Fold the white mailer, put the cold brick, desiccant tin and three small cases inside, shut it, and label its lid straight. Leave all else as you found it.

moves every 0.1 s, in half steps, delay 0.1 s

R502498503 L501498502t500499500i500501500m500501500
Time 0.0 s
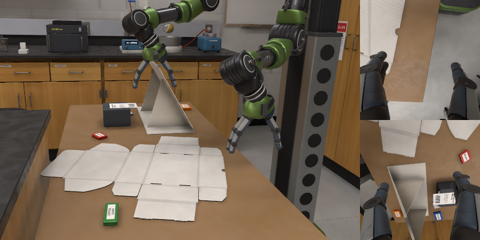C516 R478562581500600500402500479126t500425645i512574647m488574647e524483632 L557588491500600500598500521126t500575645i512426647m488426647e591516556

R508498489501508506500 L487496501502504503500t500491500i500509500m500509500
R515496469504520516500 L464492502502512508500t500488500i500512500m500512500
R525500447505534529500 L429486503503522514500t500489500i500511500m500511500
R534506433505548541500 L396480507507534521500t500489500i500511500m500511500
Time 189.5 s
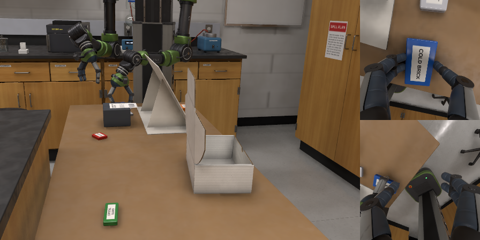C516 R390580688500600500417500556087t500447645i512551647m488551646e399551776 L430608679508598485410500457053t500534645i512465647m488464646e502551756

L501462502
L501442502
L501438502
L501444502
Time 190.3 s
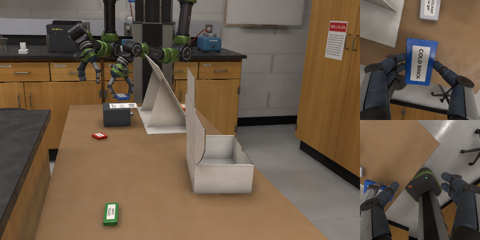C516 R390580688500600500417500556087t500447645i512551647m488551646e399551776 L430596679507598484410500457053t500534645i512465647m488464646e502551756

hold
L498474497
L496448489498500501500
L491410480496500505500
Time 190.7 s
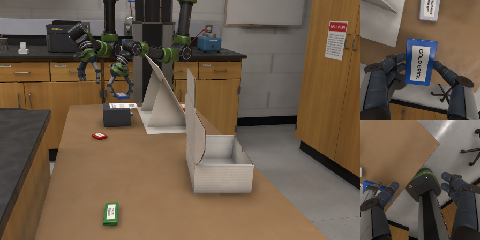C516 R390580688500600500417500556087t500447645i512551647m488551646e399551776 L430594678507598484410500457053t500534645i512465647m488464646e502551756

L491384475494500506500
L494364473492498507500
R502500499500498500500 L502356474492498507500
R511508482501490502500 L509354475492496507500
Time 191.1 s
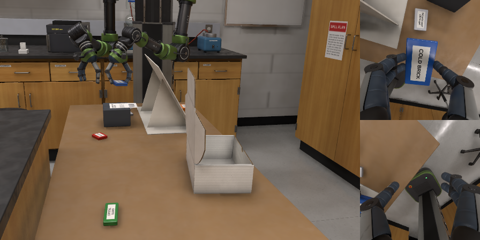C516 R390580688500600500417500556087t500447645i512551647m488551646e399551776 L428575674504598481410495457053t500534645i512465647m488464646e499550752

R521518463501478502500 L518354474491494509500
R539532435502464503500 L527356474490492510500
R554540412500450504500 L538358470488492511500
R571542401500442504500 L552366466488490511500
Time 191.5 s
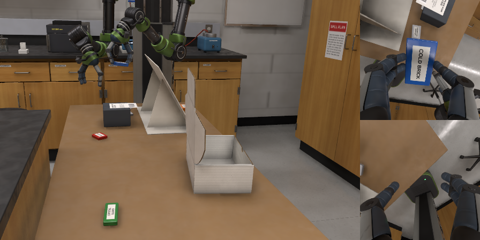C516 R394583681499600501410499544087t500447645i512551647m488551646e397551771 L431552669499597476412488454053t500534645i512465647m488464646e494549746

R584540400499438503500 L567374460487486514500
R596534405500436500500 L586394452487482514500
R604530412500436500500 L603416447486480512500
R614522421499438498500 L620446449489478509500
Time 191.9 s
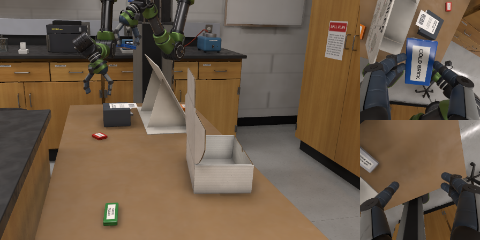C516 R407590664497600501401497510087t500447645i512551647m488551646e397549753 L442532662494595468417478449053t500534645i512465647m488464646e492547738

R620516428499438498500 L633472456492476507500
R624510440500440496500 L641496469497474502500
R624506451500442496500 L643514482500474500500
R607502466499452494500 L641528499503474496500
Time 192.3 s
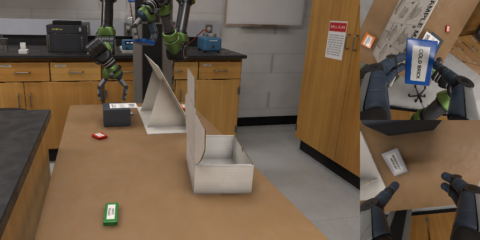C516 R427594652497600500403497475087t500447645i512551647m488551646e402542736 L464528654495593464426473439053t500534645i512465647m488464646e497547736

R584498478500464496500 L639538512504476495500
R550496491500478496500 L637544524508476493500
L633548533510474494500
R507498501 L631552542512474493500
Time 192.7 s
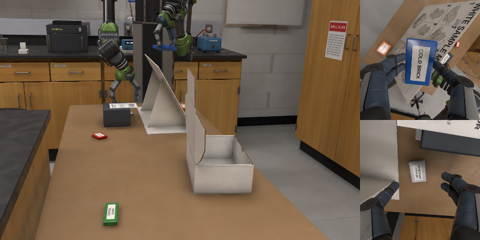C516 R440594648499600500410499456087t500447645i512551647m488551646e408536726 L487534656502594467434476429053t500534645i512465647m488464646e505549743

L628554548512472493500
L623558553513472495500
L621560556515470494500
L618564560516468496500
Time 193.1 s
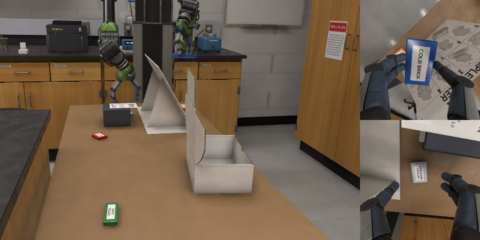C516 R440594648500600500410500456087t500447645i512551647m488551646e408536725 L508543663509596474446483418053t500534645i512465647m488464646e509551754

L615568562516466496500
L612572566515462498500
L609574568514462497500
L604576568514460497500
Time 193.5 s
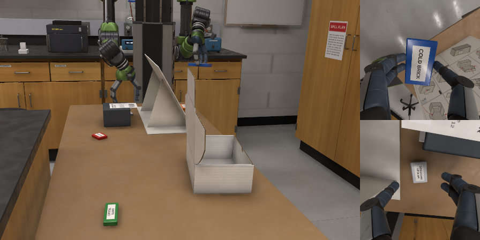C516 R440594648500600500410500456087t500447645i512551647m488551646e408536725 L528555674513598485463491408053t500534645i512465647m488464646e508551765

L597574567514462497500
L581564558512466498500
L560550547508474498500
L536530528505484497500
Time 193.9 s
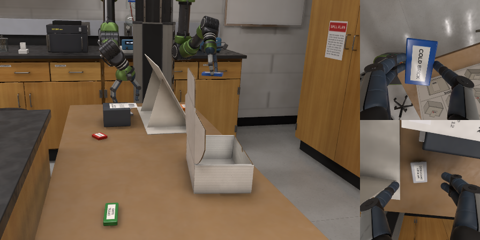C516 R440594648500600500410500456087t500447645i512551647m488551646e408536725 L543567684516599496482498402053t500534645i512465647m488464646e504551773

L518514515
hold
hold
hold
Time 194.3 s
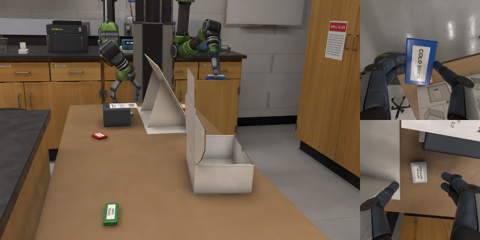C516 R440594648500600500410500456087t500447645i512551647m488551646e408536725 L546570686517599498487500401053t500534645i512465647m488464646e502551774

hold
hold
L498498501
R497498504 L497498502
hold
L497496502i500519496m500508499
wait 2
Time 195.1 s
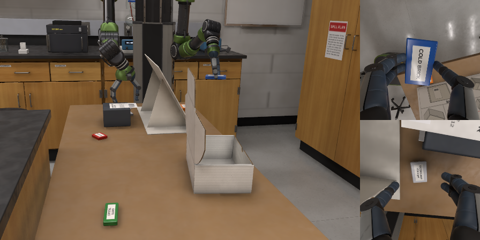C516 R440594648500600500410500456087t500447645i512551647m488551646e408536726 L546570686517598498487500401053t500534645i512465647m488464646e502550775

hold
R500522500t500505500i500497499m500495500
R502544499500502500500i500496499m500494500
R503558498t500505500i500496500
R503560498t500505500i500495500m500494500
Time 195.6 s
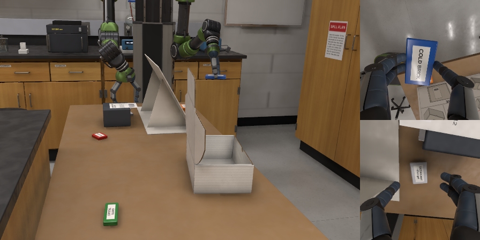C516 R440597648500600500410500456081t500450645i512548646m488548646e408536725 L546569686517598498487500401053t500534645i512465647m488464646e502551774

R502556499t500505500i500494500m500494500
R499550503t500505500
R499534503t500505500i500495500m500495500
Rt500505500i500495500m500495500
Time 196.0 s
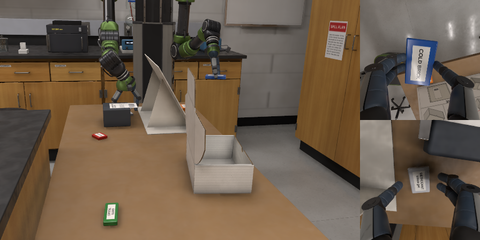C516 R441606648500600500410500456069t500456645i512543646m488542646e409534723 L546569686517598498487500401053t500534645i512465647m488464646e502550774

Rt500505500i500495500m500495500
Rt500505500i500495500m500495500
Rt500505500i500495500m500495500
Rt500505500i500495500m500495500
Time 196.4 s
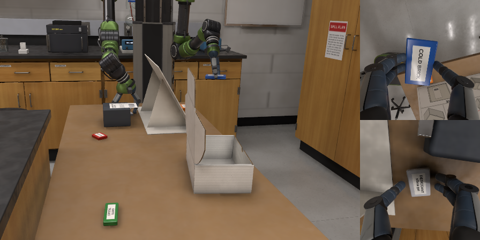C516 R441608648500600500410500456059t500461645i512539646m488537646e409534723 L546569686517598498487500401053t500534645i512465647m488464646e502550774

Rt500505500i500495500m500495500
Rt500505500i500495500m500495500
Rt500505500i500495500
Rt500505500i500495500m500496500
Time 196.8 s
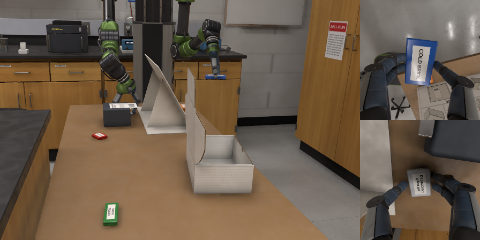C516 R441608648500600500410500456050t500466645i512534646m488532646e409534723 L546569686517598498487500401053t500534645i512465647m488464646e502550774

Rt500505500i500495500m500496500
Rt500505500i500496500m500496500
Rt500499500i500496500m500501500
Rt500505499m500497500
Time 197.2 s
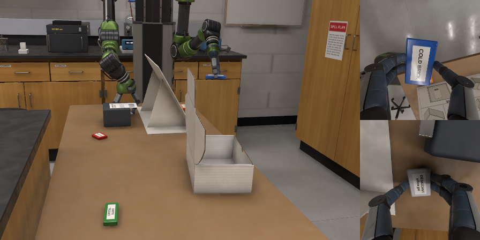C516 R441608648500600500410500456043t500469646i512529646m488529646e409534723 L546569686517598498487500401053t500534645i512465647m488464646e502550774

Rt500511497i500493498m500492498
R497500504t500517495i500489497m500488497
R499488503
R499472503i500488497m500488497
R499452503
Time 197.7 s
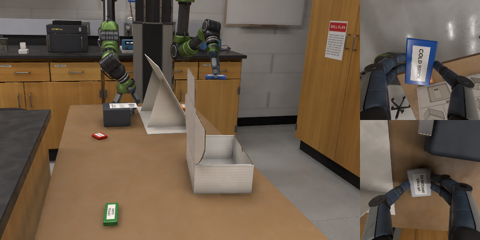C516 R441608648500600500410500456040t500472645i512528646m488528646e409534723 L546569686517598498487500401053t500534645i512465647m488464646e502551774

R499438503 L499498503
R499440503
R498452501
R498470501
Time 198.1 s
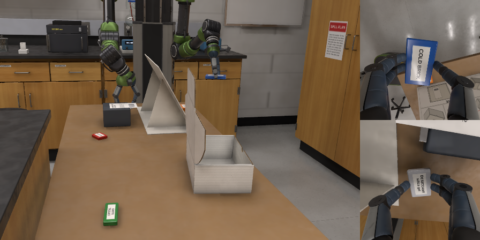C516 R441599648500600500410500456040t500472645i512528646m488528646e409535725 L546569686517598498487500401053t500534645i512465647m488464646e502551774

R498484501
hold
hold
hold
